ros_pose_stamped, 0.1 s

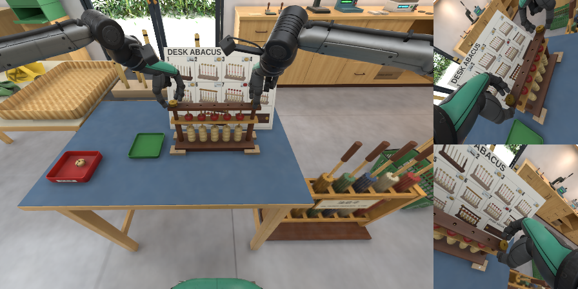R 598 -113 194, 0 0 -100, 99 -10 0, 35, tips 15 22 124, 24 72 125, 7 72 125, -10 40 65, -22 40 57. L 598 138 193, 0 1 -100, -79 61 1, 36, tips 15 -22 124, 24 -72 125, 6 -72 125, -10 -41 63, -22 -39 57. Base. Camera 159 0 475, 68 0 -74, 0 -100 0
right_pose: {position: {x: 0.5982, y: -0.1127, z: 0.1944}, orientation: {x: -0.743, y: -0.669, z: -0.001, w: 0.003}}
right_gripper: {position: 0.0347}
right_thumb: {thumb_x: 0.0152, thumb_y: 0.0223, thumb_z: 0.1239}
right_index: {index_x: 0.0238, index_y: 0.0718, index_z: 0.1253}
right_middle: {middle_x: 0.0065, middle_y: 0.0723, middle_z: 0.1250}
right_ring: {ring_x: -0.0099, ring_y: 0.0399, ring_z: 0.0651}
right_little: {little_x: -0.0219, little_y: 0.0400, little_z: 0.0575}
left_pose: {position: {x: 0.5983, y: 0.1380, z: 0.1931}, orientation: {x: -0.442, y: 0.897, z: 0.005, w: 0.000}}
left_gripper: {position: 0.0356}
left_thumb: {thumb_x: 0.0150, thumb_y: -0.0217, thumb_z: 0.1240}
left_index: {index_x: 0.0238, index_y: -0.0723, index_z: 0.1252}
left_middle: {middle_x: 0.0062, middle_y: -0.0724, middle_z: 0.1250}
left_ring: {ring_x: -0.0097, ring_y: -0.0410, ring_z: 0.0629}
left_little: {little_x: -0.0216, little_y: -0.0391, little_z: 0.0574}
base: {forward: 0.0000, left: 0.0000, turn_left: 0.000}

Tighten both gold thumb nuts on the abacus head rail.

right_pose: {position: {x: 0.5983, y: -0.1136, z: 0.1936}, orientation: {x: -0.580, y: -0.815, z: -0.003, w: 0.003}}
right_gripper: {position: 0.0350}
right_thumb: {thumb_x: 0.0146, thumb_y: 0.0220, thumb_z: 0.1242}
right_index: {index_x: 0.0238, index_y: 0.0716, index_z: 0.1252}
right_middle: {middle_x: 0.0065, middle_y: 0.0728, middle_z: 0.1250}
right_ring: {ring_x: -0.0099, ring_y: 0.0400, ring_z: 0.0664}
right_little: {little_x: -0.0217, little_y: 0.0399, little_z: 0.0578}
left_pose: {position: {x: 0.5983, y: 0.1366, z: 0.1935}, orientation: {x: -0.628, y: 0.778, z: 0.003, w: 0.000}}
left_gripper: {position: 0.0358}
left_thumb: {thumb_x: 0.0152, thumb_y: -0.0217, thumb_z: 0.1240}
left_index: {index_x: 0.0237, index_y: -0.0723, index_z: 0.1252}
left_middle: {middle_x: 0.0062, middle_y: -0.0722, middle_z: 0.1248}
left_ring: {ring_x: -0.0098, ring_y: -0.0409, ring_z: 0.0649}
left_little: {little_x: -0.0214, little_y: -0.0393, little_z: 0.0589}
